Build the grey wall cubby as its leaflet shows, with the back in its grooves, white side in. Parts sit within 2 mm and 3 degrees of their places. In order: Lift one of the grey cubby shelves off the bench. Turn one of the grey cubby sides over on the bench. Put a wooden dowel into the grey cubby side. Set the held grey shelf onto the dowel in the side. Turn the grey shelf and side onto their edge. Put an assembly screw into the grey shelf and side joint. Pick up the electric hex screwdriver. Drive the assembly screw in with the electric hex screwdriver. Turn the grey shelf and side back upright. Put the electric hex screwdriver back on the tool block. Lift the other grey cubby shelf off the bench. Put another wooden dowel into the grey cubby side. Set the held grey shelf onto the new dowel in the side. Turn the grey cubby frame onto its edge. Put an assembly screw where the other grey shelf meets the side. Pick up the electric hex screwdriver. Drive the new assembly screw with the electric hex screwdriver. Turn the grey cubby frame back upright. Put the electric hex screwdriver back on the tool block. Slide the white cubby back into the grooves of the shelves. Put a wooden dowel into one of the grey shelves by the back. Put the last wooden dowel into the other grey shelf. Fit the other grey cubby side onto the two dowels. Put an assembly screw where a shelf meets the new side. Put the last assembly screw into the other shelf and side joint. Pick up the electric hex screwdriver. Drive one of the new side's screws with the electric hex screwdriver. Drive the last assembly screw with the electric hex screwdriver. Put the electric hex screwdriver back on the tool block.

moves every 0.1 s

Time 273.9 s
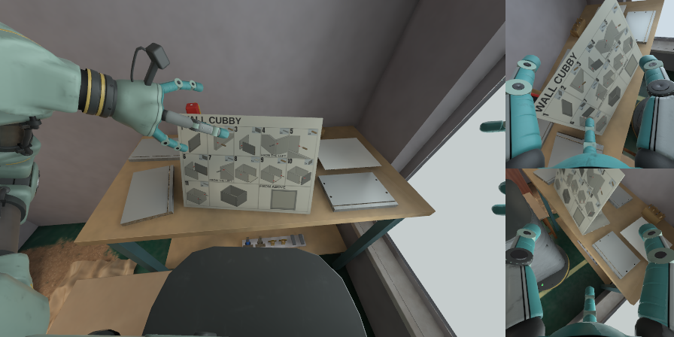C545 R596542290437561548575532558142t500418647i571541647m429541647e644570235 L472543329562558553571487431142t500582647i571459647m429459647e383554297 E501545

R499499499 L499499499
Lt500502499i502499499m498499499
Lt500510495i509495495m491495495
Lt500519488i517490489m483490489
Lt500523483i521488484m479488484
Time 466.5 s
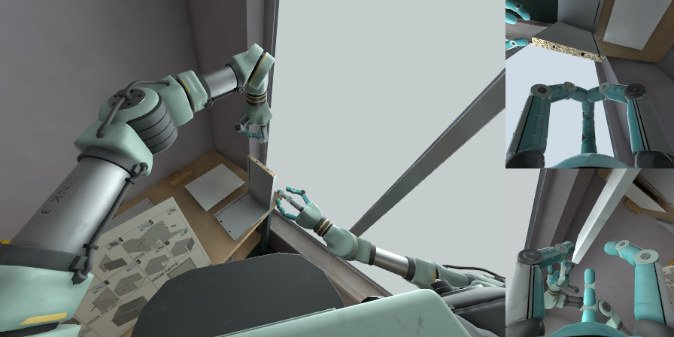C546 R529624336433500575425500433049t500467646i528517646m472516647e624604254 L505585370503599516400503506000t500504628i506494628m493494628e453534311 E490546

Lt500501499i494502496m506502497
Lt500504502i499499501m501498501
Lt500506503i502497502m499497503
R496498501
R493498505 Lt500501501i499499500m501499501
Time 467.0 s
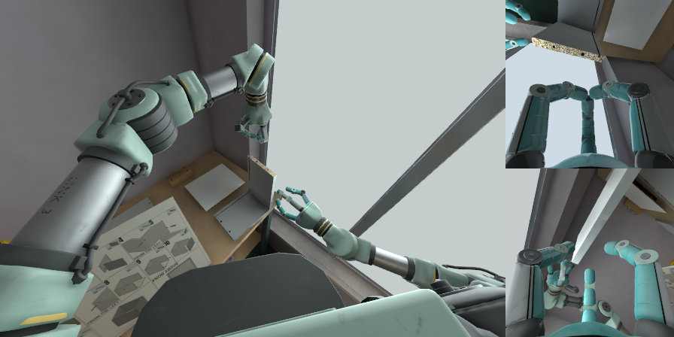C546 R529624336433500575425500433049t500467646i528517646m472516647e624604254 L505585370503599516400503506005t500509631i507492631m493492630e453534311 E490546

R487497510 Lt500488491i485508485m514508486
R482497516t500501500m501499500 Lt500478481i475514469m524513469
R478497521t500504500i497498500m504498500 Lt500477478i473515462m527514462
R475497525500501500500 Lt500482484i475513469m525511470
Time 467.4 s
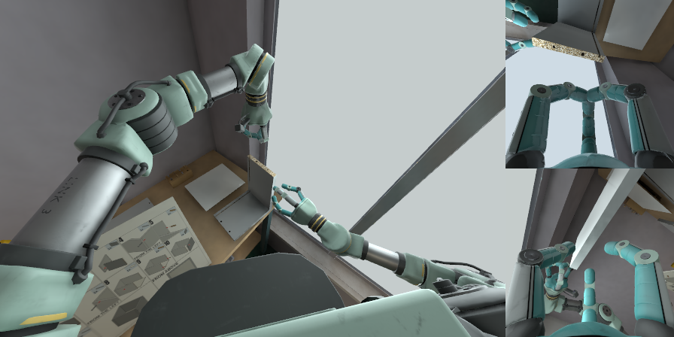C546 R525624341434500575425500434048t500468646i528517646m473516646e620607258 L505585370503599516400502506000t500503628i506492629m494494628e453534311 E490546

R472498528t500504500m503498500 Lt500486487i478512475m522510476
R470498531t500501500m502498499 Lt500489490i481510480m519509481
R468499533t500509497i488493496m513492495 Lt500493493i485508485m515507486
R468498534t500499500i500500501m501500500 Lt500496496i489506491m511504491
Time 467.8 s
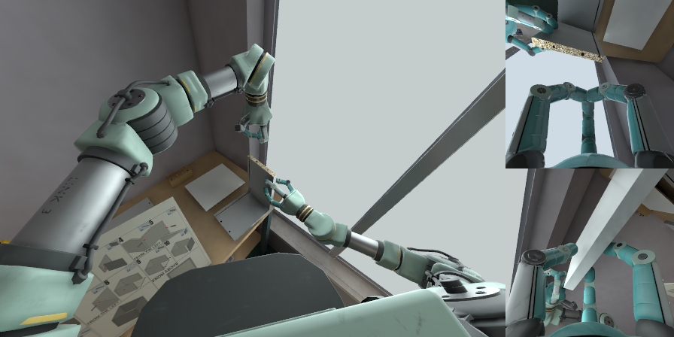C546 R516624350434500575425500434038t500473646i524514646m478513645e613611267 L505585370503599516400502506000t500503628i506492629m494494629e453534311 E490546

R469498532t500508498i491494497m510495497 Lt500500499i494504496m507502496
R472498529t500496502i504502502m494504503 Lt500504502i499501500m502499500
R477499523 Lt500506503i502499502m499497502
R484498516i505503502m493504502
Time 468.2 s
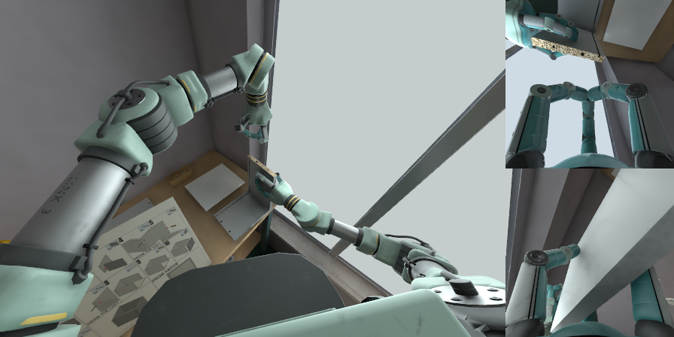C546 R508624359434500575425500434034t500474646i521512646m479512646e605614276 L505585370503599516400503506001t500507630i507492630m493493630e453534310 E490546

R490498509 Lt500502501i500500499m500498500
Lt500488491i486508485m514507486
Lt500479481i476514469m524513470
Lt500477479i474514464m526514465
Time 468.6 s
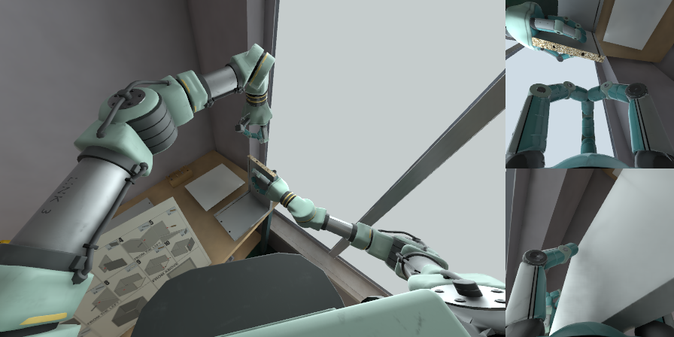C546 R506623362434500575425500434039t500472647i524514646m476514646e603614279 L505585370503599516400502506000t500504628i506494628m494494628e453534310 E490546

Lt500482483i476512470m524512471
Lt500486487i478511476m521511477
Rt500502500i499499500m501499500 Lt500490490i481510481m518510482
Rt500505500i496498500m504498500 Lt500493493i485507487m515507487
Lt500496496i489505492m511505492
Rt500505500i496498500m504498500 Lt500500499i493502496m506502497
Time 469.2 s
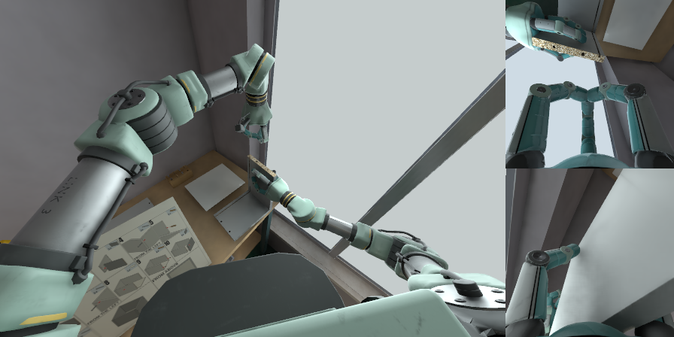C546 R506623362434500575425500434033t500476647i521512646m478513646e603614279 L505585370503599516400503506000t500504628i506494628m494493628e453534310 E490546

Rt500505500i496498500m504497500 Lt500503502i498499501m501499501
Rt500505500i496498500m504497500 Lt500505503i501497503m498497503
Rt500500499i496498500m504497500 Li501498502
Rt500499499i496498500m504498500 Lt500501501i499500500m500499501
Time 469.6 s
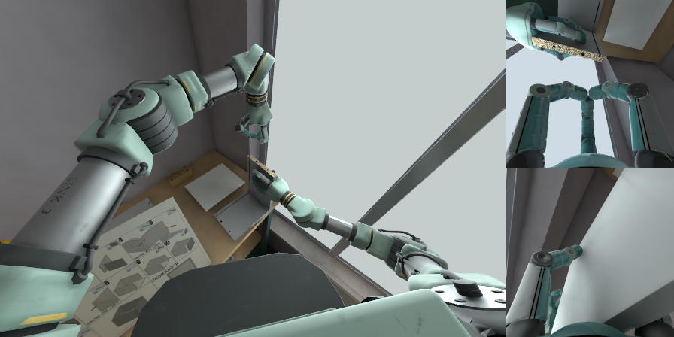C546 R506623362434500575425500434024t500479647i517510647m483510647e602614279 L505585370503599516400502506004t500508631i507492631m493491630e453534310 E490546

Ri496497500m504498500 Lt500488491i485508485m515508486
Ri496497500m504498500 Lt500479481i475515469m525515470
Ri496497500m504497500 Lt500478478i474515463m527516463
Ri495497500m504497500 Lt500483484i476513472m524513472
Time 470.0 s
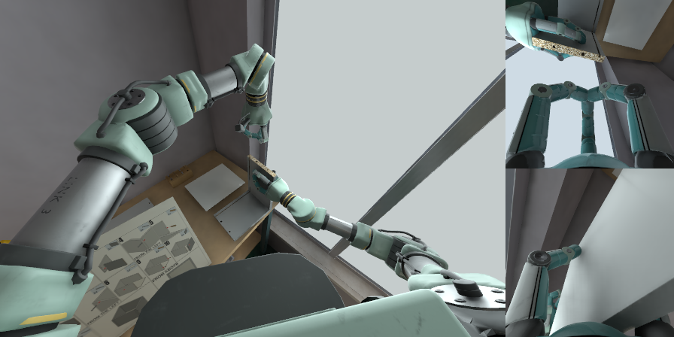C546 R506623362434500575425500434020t500477646i513508647m487508647e603614279 L505585370503599516400503506000t500503629i506494628m494493628e453534310 E490546

R499499499i495497500m505497500 Lt500487488i479511478m520511478
Rt500500501i495497499m500500499 Lt500491491i483508484m517509484
Ri494496499m499500499 Lt500494494i487506489m513507489
Ri494496499 Lt500498497i491503494m509504494
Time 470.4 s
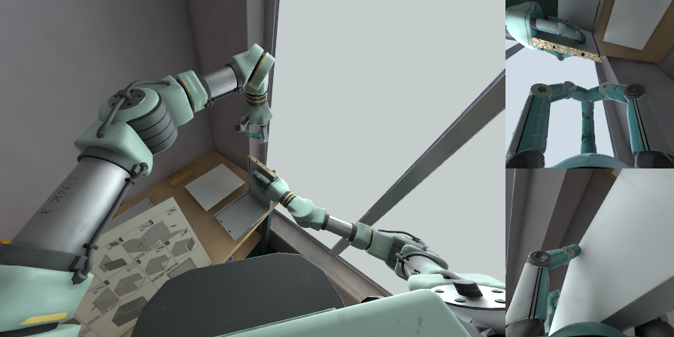C546 R506624362434500575425500434016t500476647i509506647m488507647e603614279 L505585370503599516400503506000t500504629i506494629m494493629e453534311 E490546

Rt500500499 Lt500501500i496500498m504501498
R499498500500500500500t500514494i485490489m514492492 Lt500505502i501497502m498498502
Rt500531483i468479468m533481473 Lt500505502i502497502
Rt500542469i459474444m542475450
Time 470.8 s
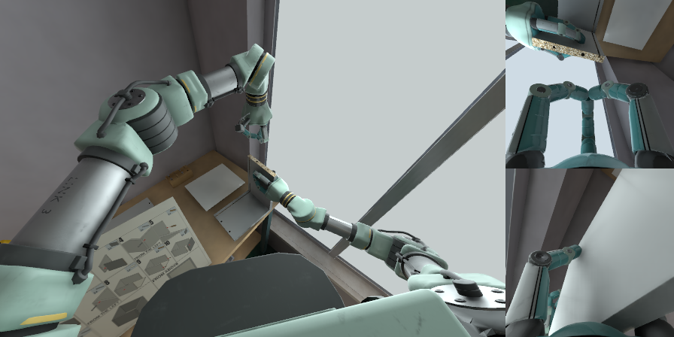C546 R506624362434500575425500434008t500479646i504505646m493505644e602614279 L505585370503599516400503506003t500508630i507493630m493492630e453534310 E490546

Rt500542467i460474443m540476448 Lt500494496i492504494m508504493
Rt500542467i460474443 Lt500483486i479512478m521512478
R499498498m539475450 Lt500476477i472516462m528516462
Rt500541468 Lt500480482i475514469m525514468
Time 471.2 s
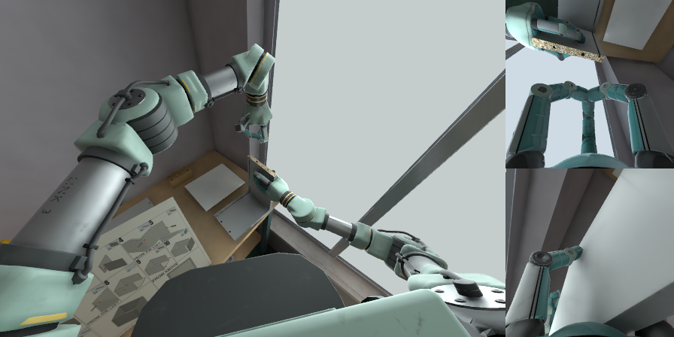C546 R506624362434500575425500434006t500480645i503506645m494506643e602614279 L505585370503599516400503506000t500504628i506495628m494494629e453534310 E490546

Lt500485486i478511475m522512475
Lt500489490i481510481m519510481
Lt500492493i485507486m515508486
Lt500496496i489505491m511505491
Lt500499499i494502496m506502496
Lt500503501i498499500m501499500
R499497498 Lt500505503i501497503m498497502
Li501497502
Lt500502501i500499501m501499500
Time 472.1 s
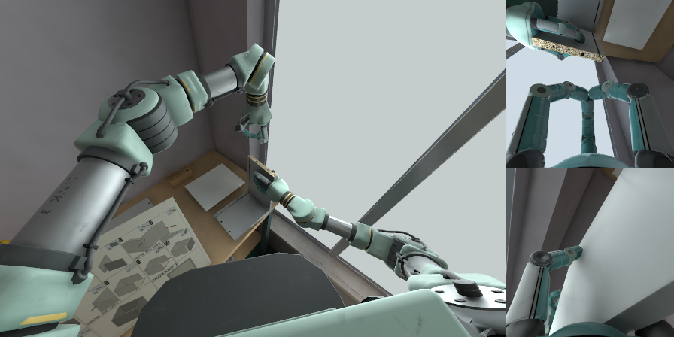C546 R505624362434500575425500434006t500480645i503505645m494506643e602614279 L505585370503599516400503506004t500508631i507492630m492492631e453534310 E490546

Lt500489491i486507486m515508486
Lt500479481i476513470m525514470
Lt500477478i474514463m526514463
Lt500482483i476513469m524513469
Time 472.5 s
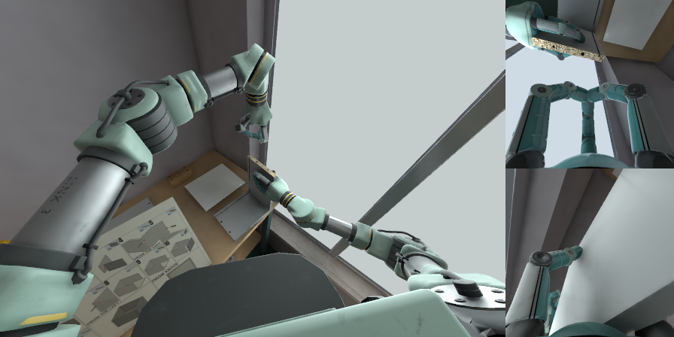C546 R505624362434500575425500434006t500480645i503505645m494506643e602614279 L505585369503599516400503506000t500503628i506493628m494493628e453534310 E490546

R499497498 L498497498t500486487i478511476m521511476
R496495498498502499500 L496491500502502500500t500490490i482510481m518509481
R493494497495505497500 L492482503504505500500t500493493i485507486m515507486
R488491496491509494500 L486467508507510500500t500496496i489505491m511505491
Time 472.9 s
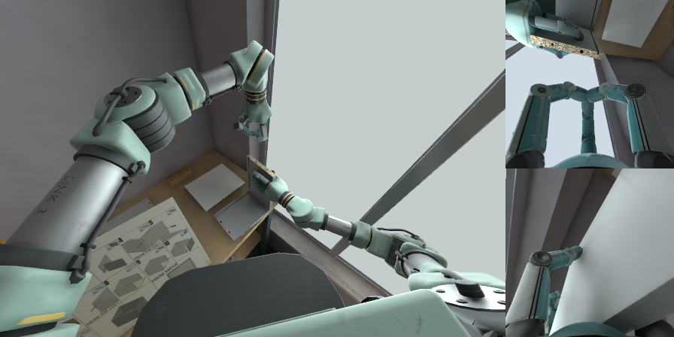C546 R504623361436502577423499436006t500480645i503505645m494506643e602613280 L504582370504598518400502508000t500503628i506494628m494493629e452533310 E490546

R484491496488512490500 L481454511510513500500t500500499i494502496m506502496
R481492495484514488500 L477442514512515501500t500504502i499499500m501499500
R480493495482515487500 L476437513513516501500t500506503i502498502m498498502
R480494496481516487500e461498534 L477435513513515502500i502498502
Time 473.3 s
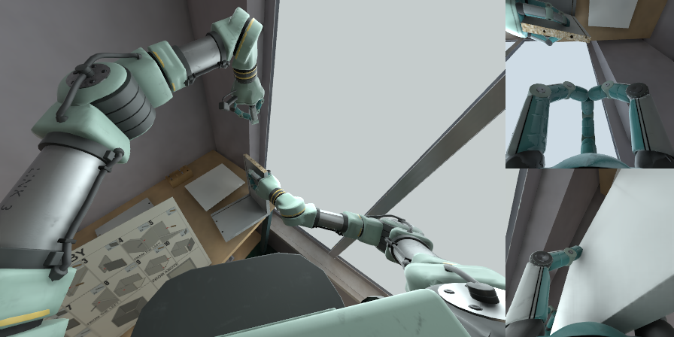C546 R500621361449520584415499448006t500480645i503505645m494506643e598610289 L498566375507596528403500523003t500508630i507493630m493492630e447525308 E490546

R482495498480516488500 L480438512512514502500t500501501i500499501m500499500
R485497501479516488500 L484449510509510503500t500488492i486507487m515508486
R487499503479515489500 L489462507507507502500t500478481i475515470m525515470
R489501505478515490500 L494477503t500477479i472515463m528516463
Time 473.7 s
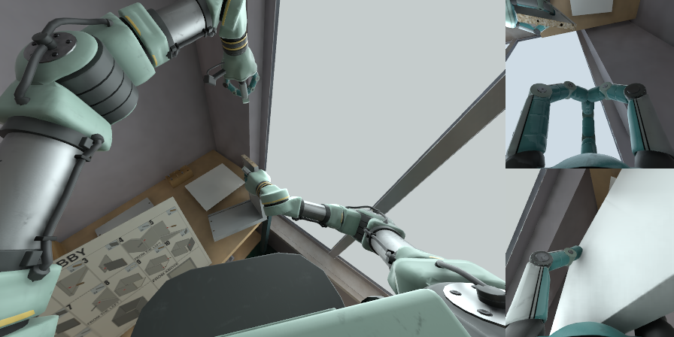C546 R496622362466542584407500463006t500480645i503505645m494506643e585611297 L494551379508593537406495534000t500504628i506494628m494494628e445516306 E490546

R491504506478515491500 Lt500482483i475513470m525514469
R493506508477515492500 Lt500486487i477512476m522512476
R495509509476514493500 Lt500489490i481510481m519510481
R498512510476514494500 Lt500493493i484507486m515508486
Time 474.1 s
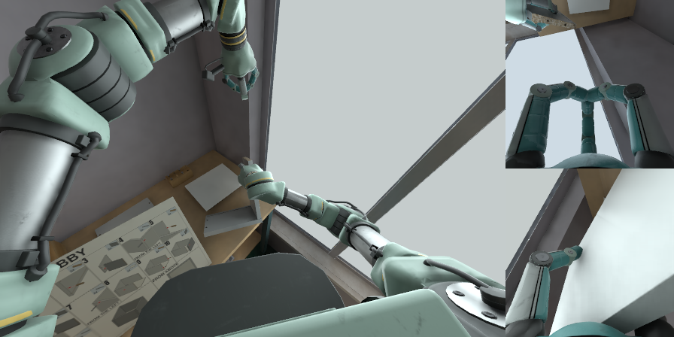C546 R495624365482563576403500477006t500480645i503505645m494506643e570612302 L494549380508592538406494534000t500503628i506494628m494493629e445514305 E490546

R500515511475514495500 L499499498t500496496i489505491m511505491
R502518512475513496500 Lt500500499i493502496m506502496
R503520513474512496500 Lt500504501i498499500m501499500
R505523513474511497500 Lt500506503i501497503m498497502
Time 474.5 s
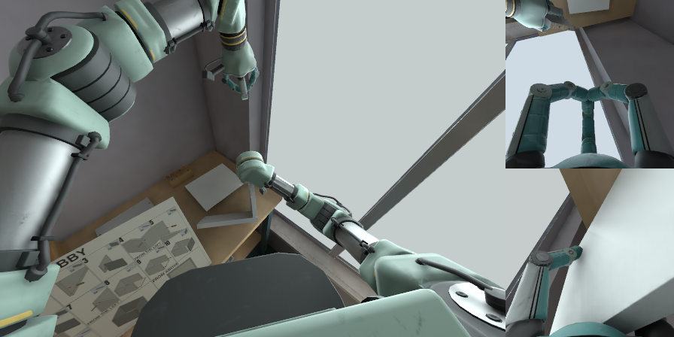C546 R496630369495581559400501490006t500480645i503505645m494506643e558611305 L494550380508592538406494534000t500506629i506494629m494493629e445514305 E490546

R506525514474510498500
R507528514474509499500 Lt500501501i500499501m501499500
R507530515474508499500 Lt500488491i486507486m515508486
R507532515474507500500 Lt500478481i476513469m525514470
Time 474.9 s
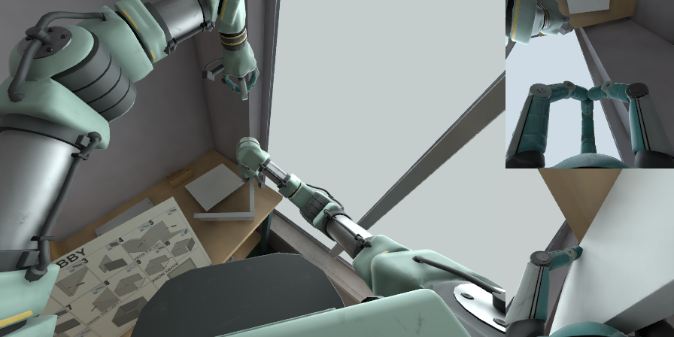C546 R498640373501594534400501499006t500480645i503505645m494506643e551606309 L494550380508592538406494534000t500505628i506494629m494493629e445514305 E490546

R506533515475506500500 Lt500477478i473514462m527515462
R505534515476505500500 Lt500482483i475512469m525513469
R504532513478504500500 Lt500486487i478511475m522512475
R503526510482502501500 Lt500490490i481509481m518510481
